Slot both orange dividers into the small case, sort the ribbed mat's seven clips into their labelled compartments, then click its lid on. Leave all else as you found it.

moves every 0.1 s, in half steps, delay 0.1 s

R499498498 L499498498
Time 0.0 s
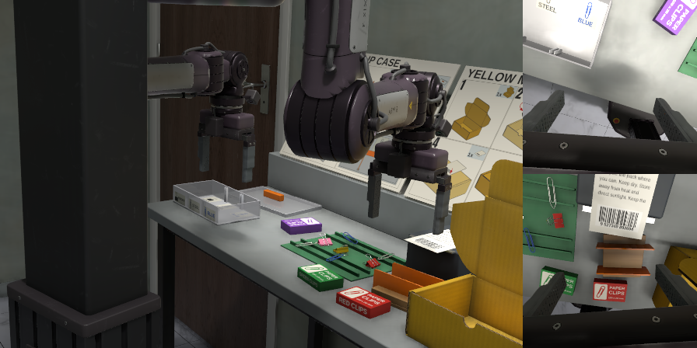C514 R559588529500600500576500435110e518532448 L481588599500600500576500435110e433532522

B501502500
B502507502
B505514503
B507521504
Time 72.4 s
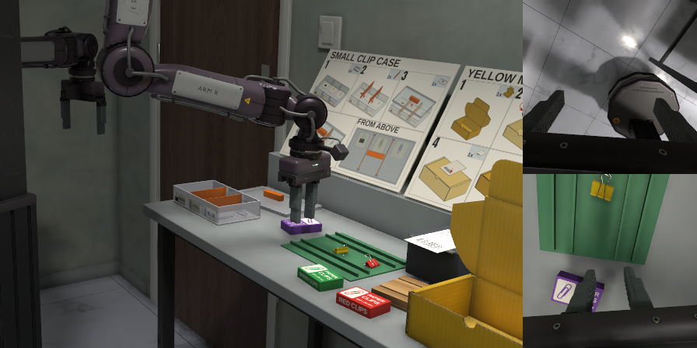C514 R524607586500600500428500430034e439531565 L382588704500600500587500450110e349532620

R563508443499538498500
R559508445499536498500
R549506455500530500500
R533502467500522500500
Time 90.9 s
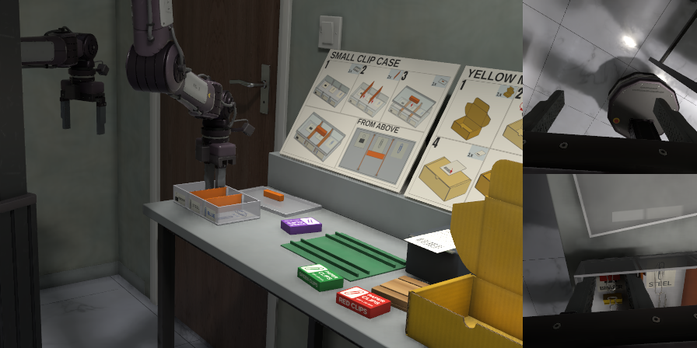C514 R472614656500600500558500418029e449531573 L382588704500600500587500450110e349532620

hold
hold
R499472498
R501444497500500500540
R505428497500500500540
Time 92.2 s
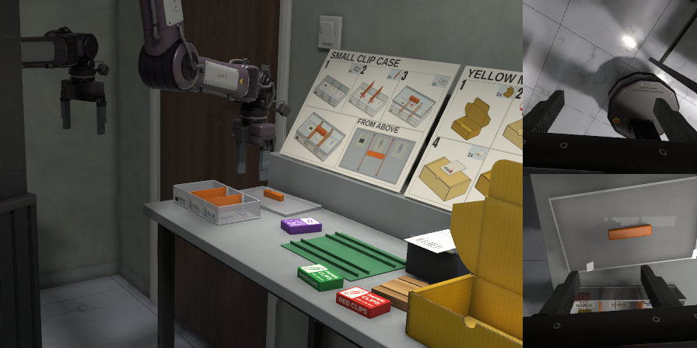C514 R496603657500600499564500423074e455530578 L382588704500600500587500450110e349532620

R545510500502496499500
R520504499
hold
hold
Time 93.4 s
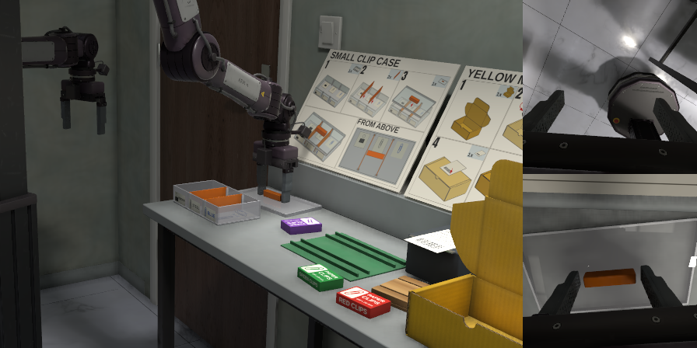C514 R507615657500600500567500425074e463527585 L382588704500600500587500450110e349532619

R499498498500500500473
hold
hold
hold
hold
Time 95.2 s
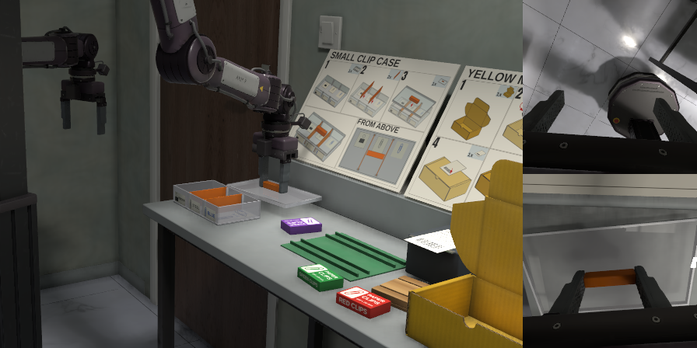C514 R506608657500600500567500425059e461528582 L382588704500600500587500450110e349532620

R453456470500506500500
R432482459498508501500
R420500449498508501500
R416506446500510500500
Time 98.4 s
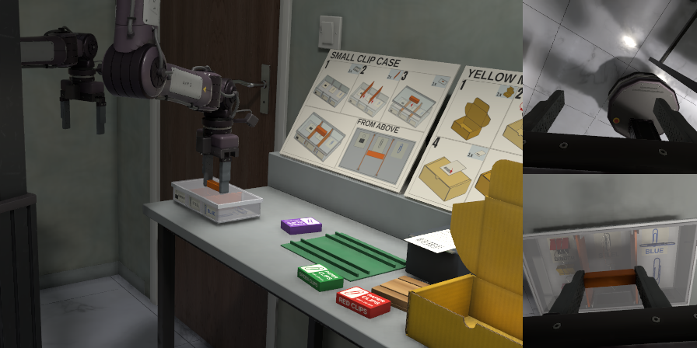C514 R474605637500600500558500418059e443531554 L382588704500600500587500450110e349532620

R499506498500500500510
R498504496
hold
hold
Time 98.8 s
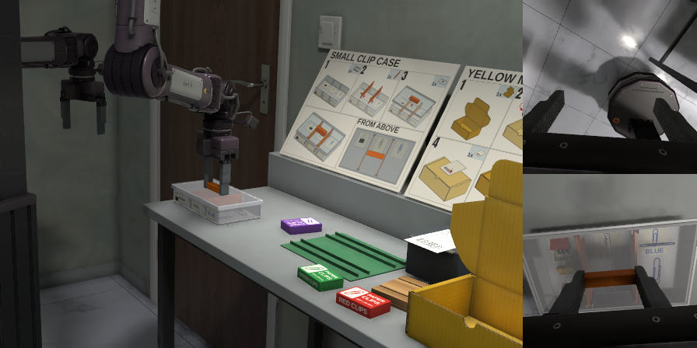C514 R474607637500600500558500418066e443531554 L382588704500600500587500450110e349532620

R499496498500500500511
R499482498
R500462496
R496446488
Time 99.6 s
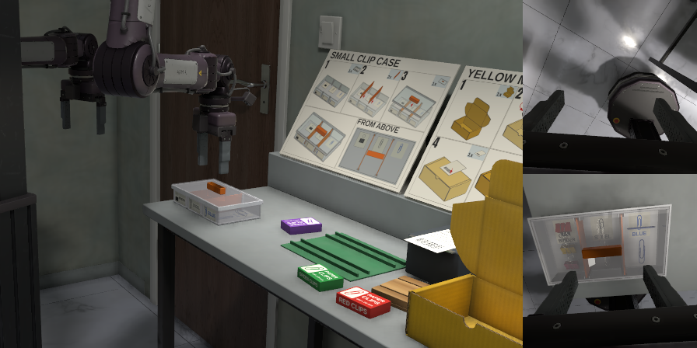C514 R471591632500600500558500418080e440530548 L382588704500600500587500450110e349532620

R493480472
R495490487
hold
R499500498
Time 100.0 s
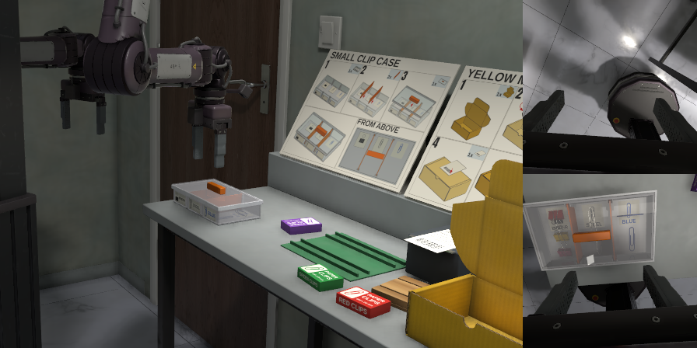C514 R470588627500600500558500418080e438528542 L382588704500600500587500450110e349532620

hold
hold
hold
hold
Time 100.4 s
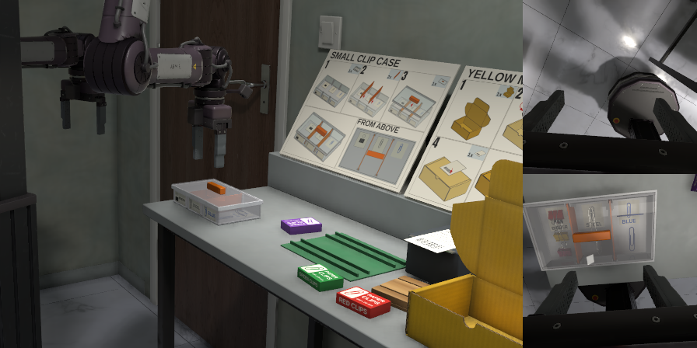C514 R470588627500600500558500418080e438528542 L382588704500600500587500450110e349532620

hold
hold
hold
hold
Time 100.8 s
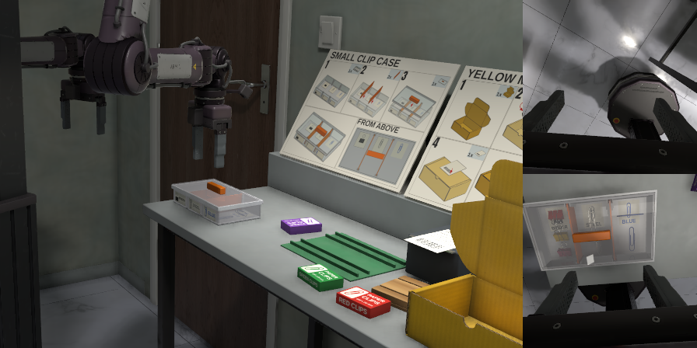C514 R470588627500600500558500418080e438528542 L382588704500600500587500450110e349532620

done
